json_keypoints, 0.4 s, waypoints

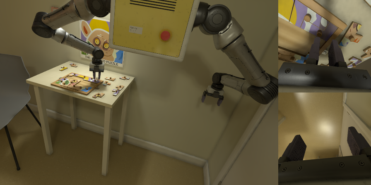R 325 -441 807, 0 0 -100, 0 -100 0, 94. L 291 362 817, 0 0 -100, 31 -95 0, 22. Base. Camera -719 -86 1340, 87 11 -49, 21 -97 14
{"right": {"points": [325.1, -441.4, 926.9, 325.1, -384.4, 806.9, 325.2, -498.4, 807.0]}, "left": {"points": [291.3, 362.5, 937.3, 297.9, 342.1, 817.3, 284.8, 382.4, 817.3]}, "base": [0.0, 0.0, 0.000]}

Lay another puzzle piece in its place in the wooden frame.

{"right": {"points": [325.1, -441.7, 927.2, 325.0, -384.9, 807.1, 325.2, -498.9, 807.3]}, "left": {"points": [253.2, 260.0, 942.3, 250.5, 238.9, 822.3, 256.1, 280.9, 822.3]}, "base": [0.0, 0.1, 0.000]}
